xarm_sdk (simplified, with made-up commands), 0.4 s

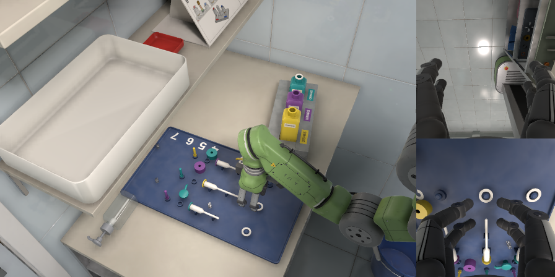R 428 -214 896, 0 0 -100, -7 100 0, 34, tips 18 -25 146, 18 25 147, -18 26 146, -18 -25 146. L 468 360 956, 0 0 -100, 0 -100 0, 126, tips 18 74 147, 18 -74 147, -18 -74 147, -18 74 147. Base. Camera 189 321 1873, 37 -52 -77, -86 -51 -7
right.set_servo_cartesian([428.3, -214.3, 895.5, -179.8, 0.1, -176.0])
right.set_gripper_position(229)
right.move_thumb(18.4, -25.3, 146.3)
right.move_index(18.4, 24.7, 146.7)
right.move_middle(-18.4, 25.5, 146.2)
right.move_ring(-18.4, -25.1, 146.3)
left.set_servo_cartesian([467.9, 360.5, 955.9, -180.0, 0.1, 0.0])
left.set_gripper_position(850)
left.move_thumb(18.4, 74.0, 146.6)
left.move_index(18.4, -74.1, 146.5)
left.move_middle(-18.4, -74.1, 146.5)
left.move_ring(-18.4, 74.1, 146.5)
base.move(0.0, 0.0, 0.0)

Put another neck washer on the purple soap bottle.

right.set_servo_cartesian([427.7, -212.6, 894.4, -180.1, 0.0, -176.0])
right.set_gripper_position(228)
right.move_index(18.4, 24.9, 145.9)
right.move_middle(-18.4, 25.6, 146.2)
right.move_ring(-18.4, -24.9, 146.4)
left.set_servo_cartesian([467.9, 360.3, 956.0, -180.0, 0.0, 0.0])
base.move(0.0, 0.1, 0.0)
